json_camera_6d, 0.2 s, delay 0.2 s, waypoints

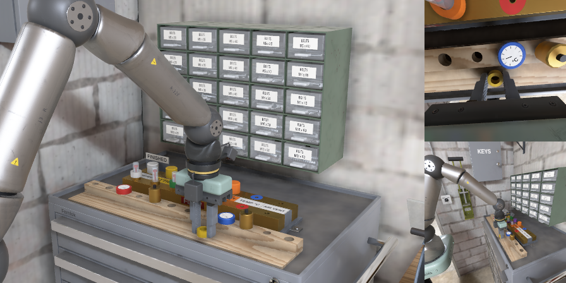R -18 181 1095, 0 96 28, 82 16 -54, 27. Camera 493, 0 -96 -28
{"arm": {"position": [-0.018, 0.181, 1.095], "rotation": [0.566, -0.234, 0.791, 0.825, 0.159, -0.543], "gripper": 0.027}}

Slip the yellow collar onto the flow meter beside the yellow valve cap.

{"arm": {"position": [-0.028, 0.159, 1.099], "rotation": [0.559, -0.237, 0.794, 0.829, 0.155, -0.537], "gripper": 0.024}}
